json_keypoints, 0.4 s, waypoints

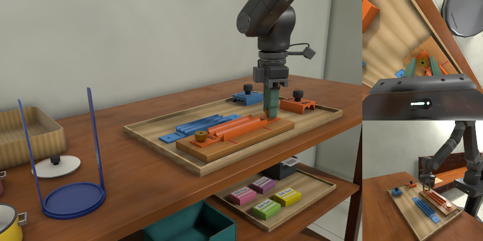R 558 -68 58, 0 0 -100, -87 49 0, 35. Camera -15 535 322, 81 -47 -33, -52 -86 -4
{"arm": {"points": [558.2, -68.6, 178.5, 582.2, -81.8, 58.5, 534.1, -54.9, 58.5]}}

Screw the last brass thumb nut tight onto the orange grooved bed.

{"arm": {"points": [557.5, -69.2, 178.8, 583.2, -58.2, 58.9, 532.4, -79.4, 58.7]}}
